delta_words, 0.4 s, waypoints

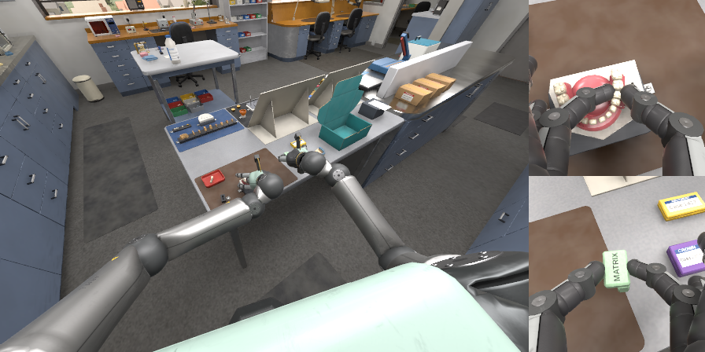R 107 525 582, -21 57 80, 96 -3 27, 18, tips 0 -20 145, 23 78 145, 0 16 146, -23 78 145. L -33 564 488, -22 66 72, 96 3 27, 3, tips 0 12 144, 23 -77 145, 0 -9 146, -23 -77 145. Base. Camera 1499, 0 75 66, 100 0 0

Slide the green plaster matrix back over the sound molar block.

R right 0 close 15t500510497i500500500m500484494r500500500 L down 1 tipaway 0 open 1t500501500i500500499m500499500r500500499 B500500500
